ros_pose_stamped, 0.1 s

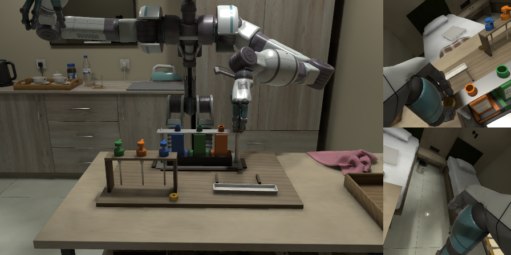R 531 -510 522, 0 0 -100, 91 -42 0, 119, tips 21 -14 152, 30 130 154, 6 130 155. L 651 193 170, 2 0 -100, -100 1 -2, 23, tips 21 -35 153, 34 -79 155, 9 -79 155. Base. Camera 1794 46 535, -95 -2 -31, -2 100 0
right_pose: {position: {x: 0.5312, y: -0.5096, z: 0.5220}, orientation: {x: -0.842, y: -0.539, z: -0.002, w: 0.001}}
right_gripper: {position: 0.1190}
right_thumb: {thumb_x: 0.0214, thumb_y: -0.0136, thumb_z: 0.1519}
right_index: {index_x: 0.0299, index_y: 0.1296, index_z: 0.1536}
right_middle: {middle_x: 0.0058, middle_y: 0.1303, middle_z: 0.1545}
left_pose: {position: {x: 0.6507, y: 0.1932, z: 0.1700}, orientation: {x: -0.705, y: 0.709, z: -0.009, w: 0.007}}
left_gripper: {position: 0.0233}
left_thumb: {thumb_x: 0.0211, thumb_y: -0.0350, thumb_z: 0.1532}
left_index: {index_x: 0.0339, index_y: -0.0788, index_z: 0.1547}
left_middle: {middle_x: 0.0092, middle_y: -0.0787, middle_z: 0.1546}
base: {forward: 0.0000, left: 0.0000, turn_left: 0.000}

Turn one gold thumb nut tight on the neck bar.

right_pose: {position: {x: 0.5314, y: -0.5095, z: 0.5219}, orientation: {x: -0.842, y: -0.539, z: -0.002, w: 0.001}}
right_thumb: {thumb_x: 0.0212, thumb_y: -0.0135, thumb_z: 0.1519}
right_middle: {middle_x: 0.0057, middle_y: 0.1302, middle_z: 0.1545}
left_pose: {position: {x: 0.6511, y: 0.1932, z: 0.1690}, orientation: {x: -0.705, y: 0.709, z: -0.008, w: 0.007}}
left_gripper: {position: 0.0199}
left_thumb: {thumb_x: 0.0211, thumb_y: -0.0338, thumb_z: 0.1532}
left_index: {index_x: 0.0339, index_y: -0.0738, index_z: 0.1547}
left_middle: {middle_x: 0.0092, middle_y: -0.0737, middle_z: 0.1546}
base: {forward: 0.0000, left: 0.0002, turn_left: 0.000}
